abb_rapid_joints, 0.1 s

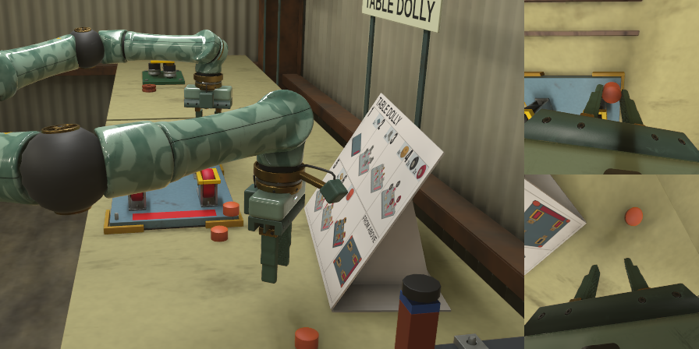R joints 114 38 -96 71 -119 111 27, 635 -281 80, -1 1 -100, -51 -86 0, 45. L joints 118 52 -103 70 134 -109 -51, 610 415 80, -1 0 -100, 97 -23 -1, 31. Torso joints 190. Base. Camera 462 -1062 495, 18 93 -33, 98 -18 2
T_ROB_R: MoveAbsJ [113.9,38.4,-96.3,71.1,-119.1,111.0,26.8], vmax, fine, tool0;
T_ROB_R: g_MoveTo 45.2;
T_ROB_L: MoveAbsJ [118.2,52.0,-103.4,69.5,133.9,-109.4,-51.5], vmax, fine, tool0;
T_ROB_L: g_MoveTo 30.6;
Set_torso [189.9];
Set_base [0.0,0.0,0.0];

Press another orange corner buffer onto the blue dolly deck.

T_ROB_R: MoveAbsJ [113.0,39.4,-97.6,64.0,-118.6,109.4,19.3], vmax, fine, tool0;
T_ROB_L: MoveAbsJ [115.5,50.7,-102.4,68.2,131.4,-106.6,-54.3], vmax, fine, tool0;
T_ROB_L: g_MoveTo 0.3;
Set_base [0.1,-0.1,0.0];
